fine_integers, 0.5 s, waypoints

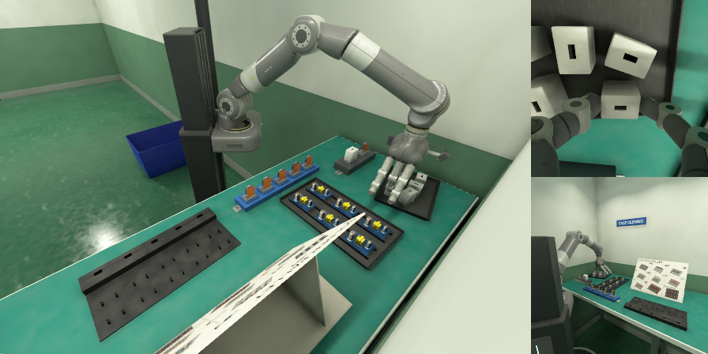R 626 -344 54, -3 -3 -100, -67 -74 4, 39, tips 0 -32 176, 30 125 157, 0 31 178, -30 125 157. Base. Camera 191 -987 564, 0 80 -61, 100 0 0
62574,-34383,5369,28939,-11252,-264,3946,0,-3156,17600,3034,12461,15695,0,3119,17804,-3034,12477,15697,0,0,0

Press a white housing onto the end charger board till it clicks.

62581,-34393,7357,28938,-11249,-262,2046,0,-647,16702,3034,11245,16641,0,-528,16350,-3034,11323,16579,25,0,5
